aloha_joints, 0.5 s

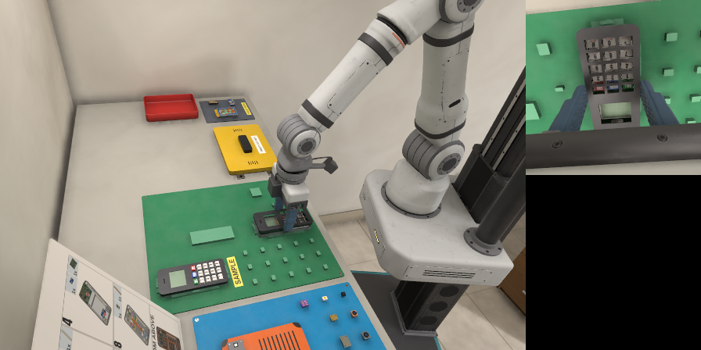R joints -22 15 127 0 37 5, 429 147 33, 0 0 -100, -30 95 0, 59. Torso joints 436. Camera 533 767 645, -5 -78 -62, -100 -1 9
[-0.380, 0.270, 2.223, -0.003, 0.646, 0.079, 0.53, 0.436]

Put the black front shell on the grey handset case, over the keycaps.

[-0.381, 0.283, 2.225, -0.001, 0.633, 0.079, 0.51, 0.436]
